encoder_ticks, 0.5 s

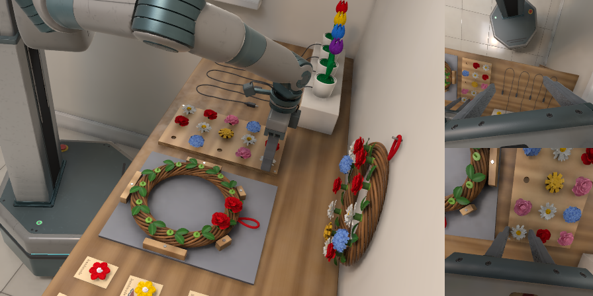R joints -59 132 36 95 -70 60 -128, 613 -417 22, 0 0 -100, 35 94 0, 50. L joints 122 16 -85 107 -57 93 -87, 441 -10 313, 0 0 -100, 0 100 0, 128. Torso joints 585. Camera 346 -1194 728, 14 75 -65, 99 -8 12
1371,3546,2459,3132,1248,2729,595,50,3431,2231,1076,3265,1398,3109,1059,128,585

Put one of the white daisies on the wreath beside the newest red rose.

1370,3545,2458,3131,1248,2728,594,24,3431,2231,1076,3265,1398,3109,1059,128,585
